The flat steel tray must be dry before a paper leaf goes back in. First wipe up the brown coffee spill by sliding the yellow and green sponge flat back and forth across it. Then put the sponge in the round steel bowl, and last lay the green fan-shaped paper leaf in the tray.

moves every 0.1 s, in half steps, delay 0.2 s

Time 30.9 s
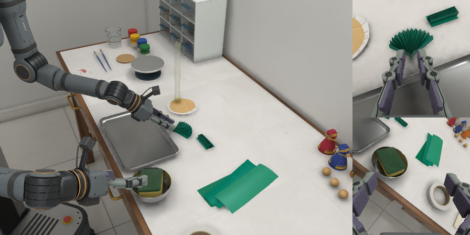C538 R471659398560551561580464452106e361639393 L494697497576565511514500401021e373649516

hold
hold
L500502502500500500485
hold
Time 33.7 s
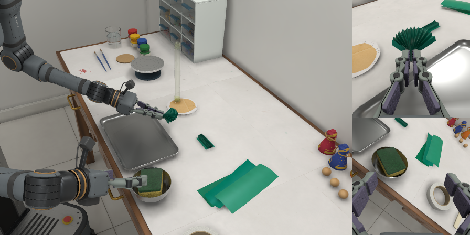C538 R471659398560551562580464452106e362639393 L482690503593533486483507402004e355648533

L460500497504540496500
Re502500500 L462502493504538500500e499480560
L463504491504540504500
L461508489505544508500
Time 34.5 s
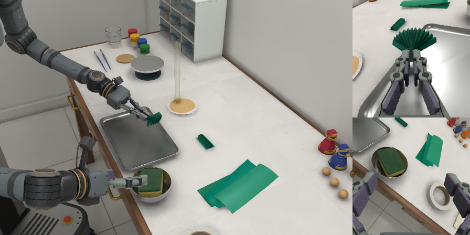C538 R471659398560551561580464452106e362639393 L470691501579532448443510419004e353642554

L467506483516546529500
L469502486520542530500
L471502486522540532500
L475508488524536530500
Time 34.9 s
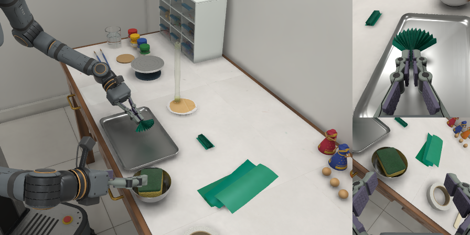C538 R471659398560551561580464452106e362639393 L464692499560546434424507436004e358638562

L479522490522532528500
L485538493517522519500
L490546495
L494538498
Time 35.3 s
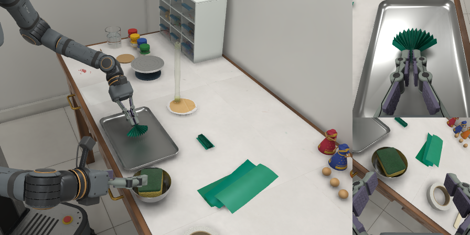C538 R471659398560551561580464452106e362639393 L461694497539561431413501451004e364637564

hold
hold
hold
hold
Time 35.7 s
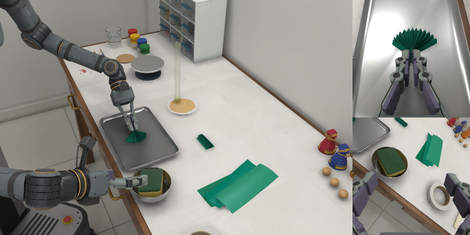C538 R471659398560551561580464452106e361639393 L460700496535564432411500455004e366640560

hold
hold
hold
L498498500500500500517
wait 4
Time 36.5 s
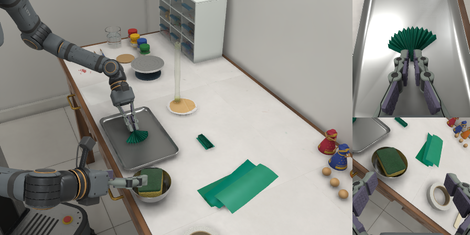C538 R471659398560551561580464452106e362639393 L460700496535564432411500455012e366640560

hold
L498488506500500498504
L493466515
L488442521500500500526
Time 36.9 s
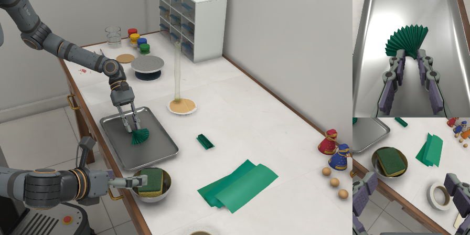C538 R471659398560551561580464452106e362639393 L460700496535564432411500455021e366640560

L486428521500500500500
L487422517500500500538
L489422513
L491422509500500500535
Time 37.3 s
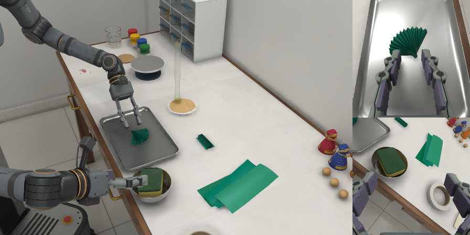C538 R471659398560551562580464452106e362639393 L459694499535564432411500454041e366636566

L493422508
L493426508498500500530
L491432507
L492444505
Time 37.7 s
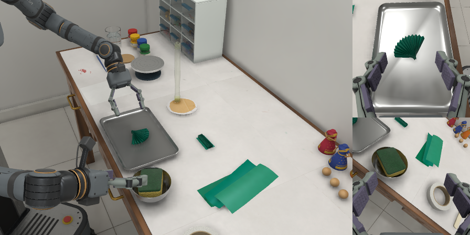C538 R471659398560551562580464452106e362639393 L458682501535565432411500454087e369626578

L494464504500502500500
hold
hold
hold
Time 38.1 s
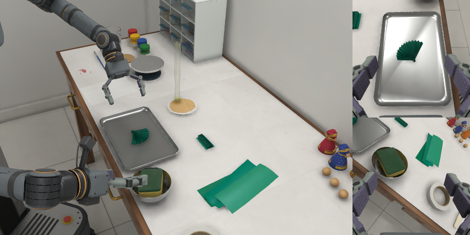C538 R471659398560551562580464452106e362639393 L457674502535564432411500454105e374613587

hold
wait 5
L496496500
hold
hold
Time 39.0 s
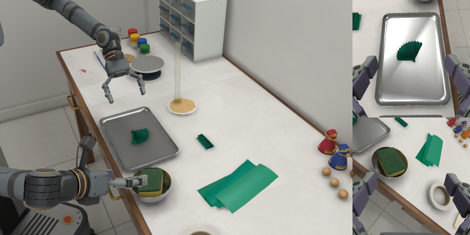C538 R471659398560551561580464452106e362639393 L457673502535564432411500455105e375611587

hold
hold
L498498500
hold
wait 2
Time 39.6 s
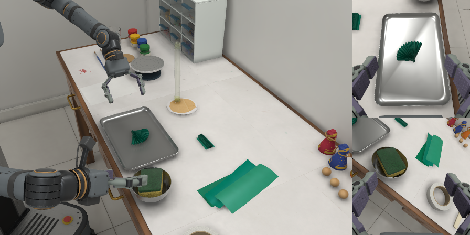C538 R471659398560551561580464452106e362639393 L457673502535564432411500455105e375611587

hold
hold
hold
hold
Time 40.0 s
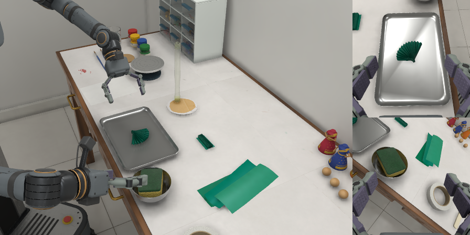C538 R471659398560551561580464452106e362639393 L457673502535564432411500455105e375611587

done
